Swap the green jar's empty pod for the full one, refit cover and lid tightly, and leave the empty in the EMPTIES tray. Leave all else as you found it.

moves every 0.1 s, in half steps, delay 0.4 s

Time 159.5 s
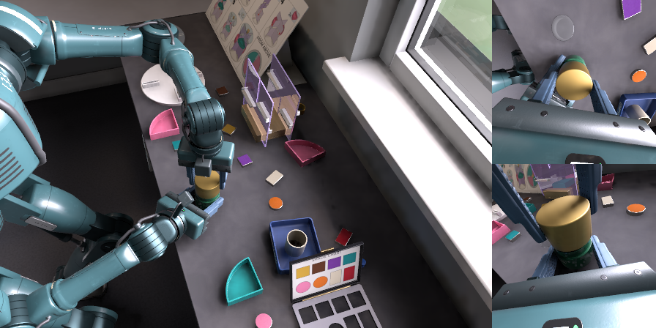C552 R488723394550537578584500446057e397724318 L487709392500600500599500487057e455663460

L497502501
L497506501
L500510500
hold
L500502500
hold
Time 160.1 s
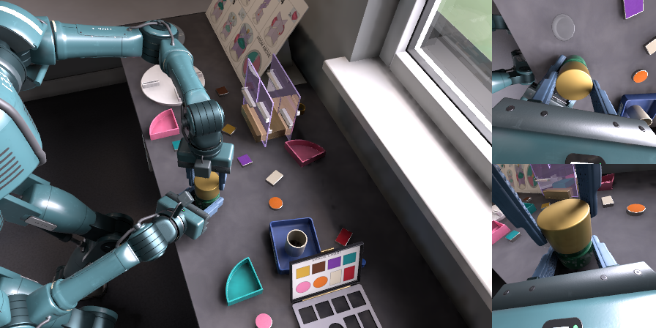C552 R488723394550537578584500446057e397724318 L487710392500600500599500487057e455664460

hold
L500504500
L500508500500508500500
L500506500500544500500
L500502500500582500500
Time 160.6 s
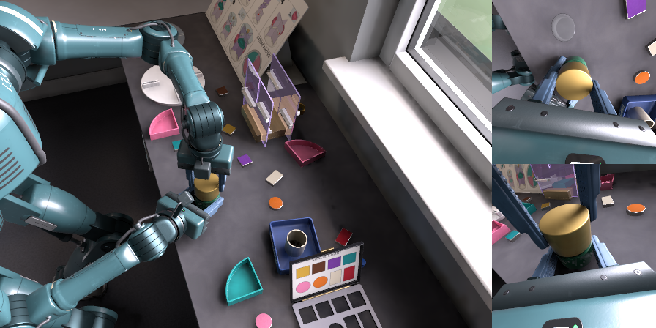C552 R488723394550537578584500446057e397724318 L486711392500600500599500487057e455664460

L500502500500602500500
L500502500500606500500
L500502500501608498500
L500502500501608498500
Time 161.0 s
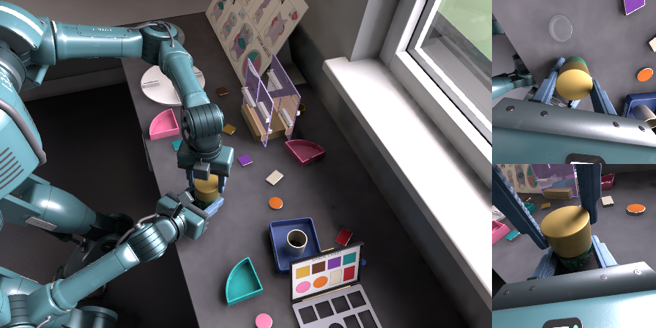C552 R488723394550537578584500446057e397724318 L487712392500600500597500475057e455664460

L500502500501606498500
L500502500501606498500
L500502500501608498500
L500502500501606498500
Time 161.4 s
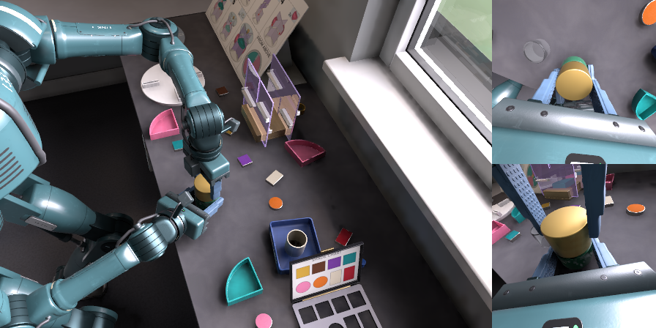C552 R488723394550537578584500446057e397724318 L486712392500600500552500415057e455662461

L500502500501606498500
L500502500501606498500
L500502500501608498500
L500502500501608498500
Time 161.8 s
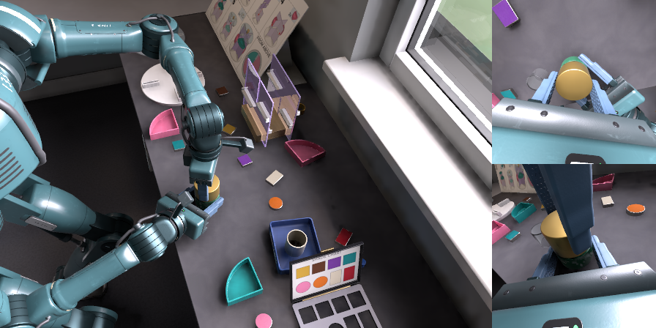C552 R488723394550537578584500446057e397724318 L486712392500600500477500403057e455660461

L501502498501606498500
L501502498501606498500
L501502498501606498500
L500502500499608497500
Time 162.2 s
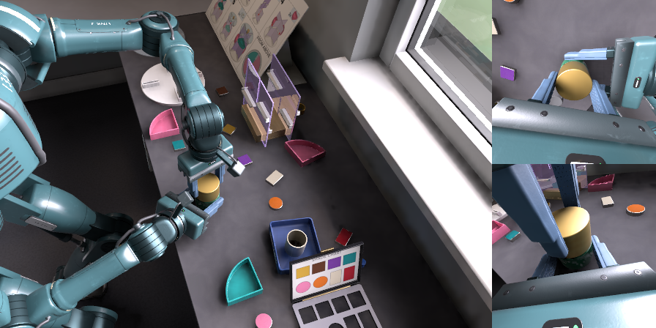C552 R487723394550537578584500446057e397724318 L486712392500600500415500447057e456659461

L500502500499608497500
L501502498501606498500
L501502498500606500500
L501502498498606499500
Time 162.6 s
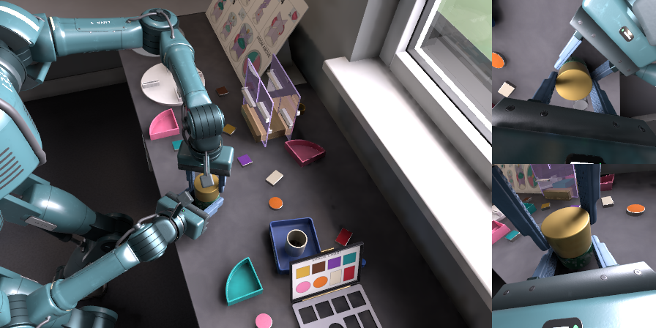C552 R487723394550537578584500446057e397724318 L486712392499600500403499523057e456657461

L500502500498608499500
L499502497498608499500
L499502497498606499500
L499502497498606499500
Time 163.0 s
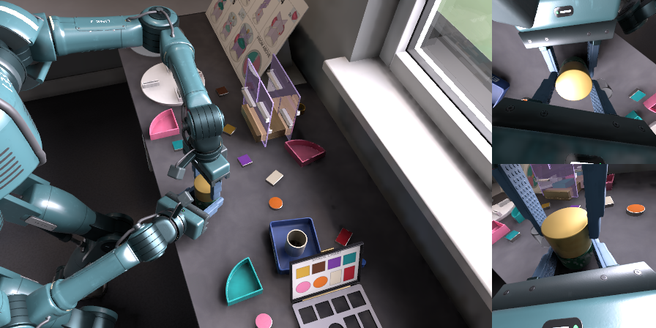C552 R488723394550537578584500446057e397724318 L487712392499600501447499585057e456656461

L499502497498608499500
L498502499498600499500
L498502499498564499500
hold
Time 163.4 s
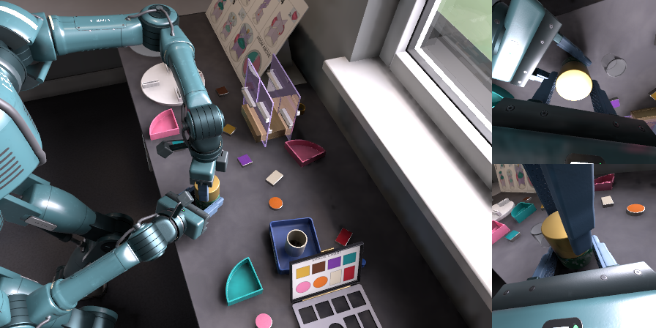C552 R488723394550537578584500446057e397724318 L487712392500600501522499598057e456655461

L499502497499504502500
hold
hold
R500500500 L498502499498500499510
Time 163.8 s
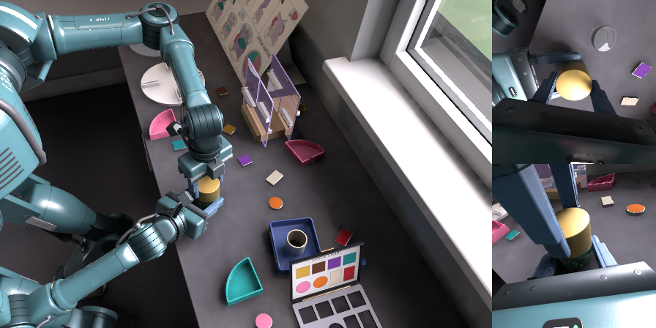C552 R487723394550537578584500446057e397724318 L487713392500600500577500564057e456654461

hold
hold
hold
L502498501500492500500
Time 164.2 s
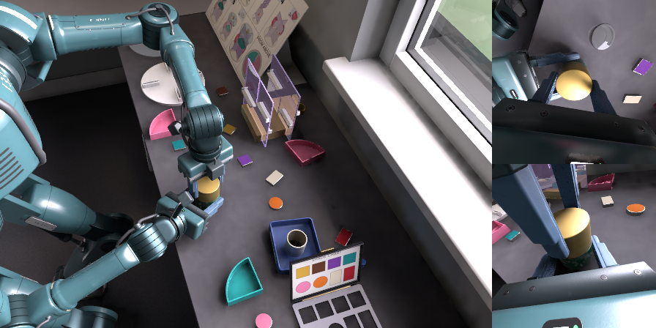C552 R487723394550537578584500446057e397724318 L487713392500600501579500562057e456654461

L502500501500456500500
L500500500499416502500e502498496
L500500500499396502500
L500498500500392500500
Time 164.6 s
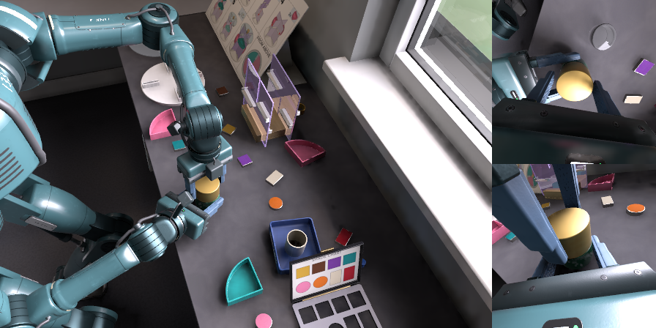C552 R487723394550537578584500446057e397724318 L486713392500600500579500562067e456654461

L500500500500392500500
L500500500500392500500
L500500500500392500500
L500500500498392499500
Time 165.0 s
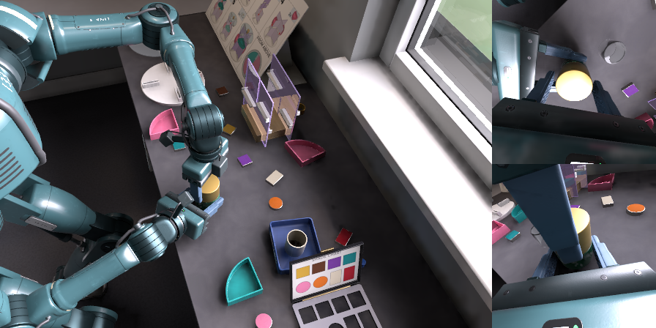C552 R487723394550537578584500446057e397724318 L487713392500600500539500592067e456654461

L500500500498392499500
L500500500500392500500
L500500500499394502500
L500500500500394500500
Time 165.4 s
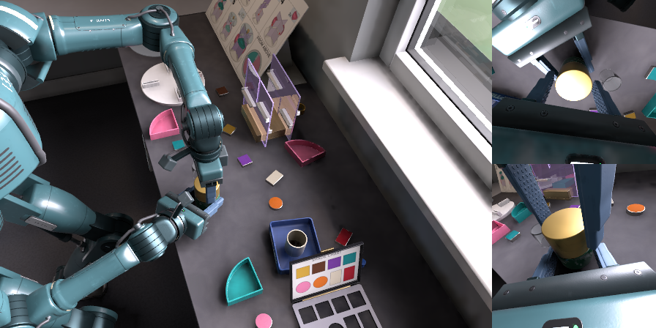C552 R487723394550537578584500446057e397724318 L486713392500600500462500592067e456655461

L500500500500392500500
L499500497500392500500
L500500500500392500500
L500500500500392500500
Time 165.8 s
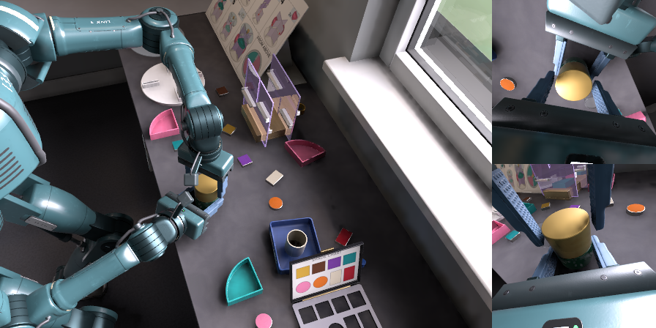C552 R487723394550537578584500446057e397724318 L486713392500600500408500538067e456657461

L500500500498392499500
L500500500498394499500
L500500500500394500500
L500500500500392500500
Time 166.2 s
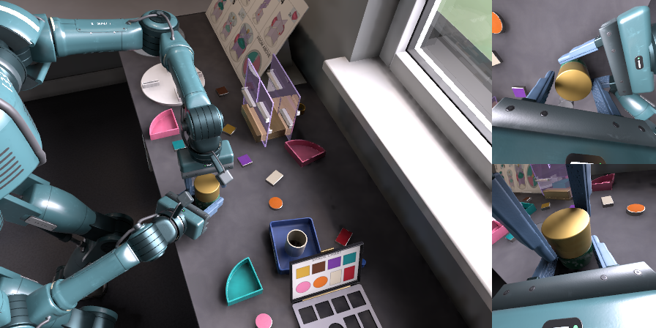C552 R487723394550537578584500446057e397724318 L486713392500600500408500461067e456658461

L500500500500392500500e500500500
L499500502499392502500
L500498500499392502500
L500500500500400500500
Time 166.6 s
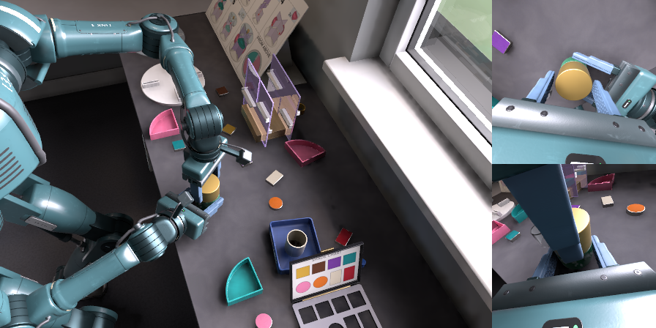C552 R487723394550537578584500446057e397724318 L486713392500600500463500407067e455660461

L500500500500436500500
L500500500500476500500
hold
L500500500500500500460
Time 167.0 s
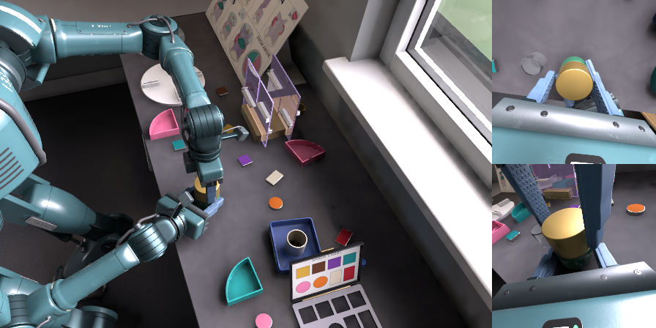C552 R487723394550537578584500446057e397724318 L486712392500600500540500408067e455661461

L500500500500500500460
L500500500500500500460
L500500500500500500490
L500500500500508500490
